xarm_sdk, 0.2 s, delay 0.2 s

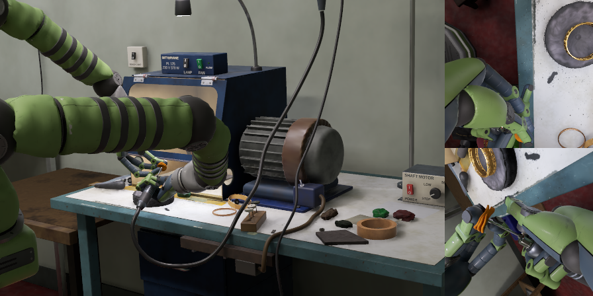R 691 75 124, -36 90 26, 32 38 -87, 0, tips 73 112 91, 22 34 57, 5 35 55. L 777 42 138, 37 -74 -57, 37 -44 82, 1, tips 15 -30 146, 23 -40 143, 6 -51 143. Camera -623 -1242 565, 78 60 -20, 60 -80 -4
right.set_servo_cartesian([690.8, 75.0, 124.3, -73.2, -25.3, 14.6])
right.set_gripper_position(0)
right.move_thumb(72.9, 112.4, 91.0)
right.move_index(22.0, 33.8, 57.1)
right.move_middle(5.2, 35.3, 54.7)
left.set_servo_cartesian([777.0, 42.5, 137.9, 124.7, 6.2, 30.6])
left.set_gripper_position(6)
left.move_thumb(15.0, -29.6, 146.2)
left.move_index(22.8, -40.1, 143.1)
left.move_middle(6.0, -50.8, 143.3)

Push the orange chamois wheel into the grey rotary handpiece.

right.set_servo_cartesian([692.8, 75.3, 126.1, -73.5, -25.6, 15.3])
right.move_thumb(73.4, 112.0, 91.2)
right.move_index(22.4, 41.6, 56.2)
right.move_middle(5.2, 37.1, 53.4)
left.set_servo_cartesian([772.1, 39.3, 132.6, 124.8, 6.5, 30.4])
left.set_gripper_position(2)
left.move_thumb(15.0, -42.6, 145.2)
left.move_index(20.8, -34.4, 140.2)
left.move_middle(5.9, -48.3, 142.4)
